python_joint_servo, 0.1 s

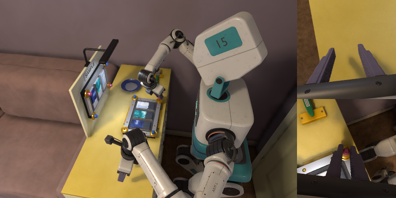R joints 125 20 -115 102 -55 103 9, 353 -173 68, -23 -44 -87, -88 47 -1, 17. L joints 127 71 -107 117 -82 91 -134, 429 334 82, 24 1 -97, 3 -100 0, 56. Torso joints 220. Base. Camera 241 694 884, 15 -71 -69, -98 -20 0
right.servo_j([2.180, 0.343, -2.008, 1.782, -0.961, 1.797, 0.154])
right.gripper.move(0.017)
left.servo_j([2.221, 1.241, -1.875, 2.037, -1.424, 1.595, -2.331])
left.gripper.move(0.056)
torso.move(0.220)
base.move(0.000, 0.000, 0.000)

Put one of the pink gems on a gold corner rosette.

right.servo_j([2.175, 0.342, -2.011, 1.780, -0.966, 1.794, 0.153])
right.gripper.move(0.000)
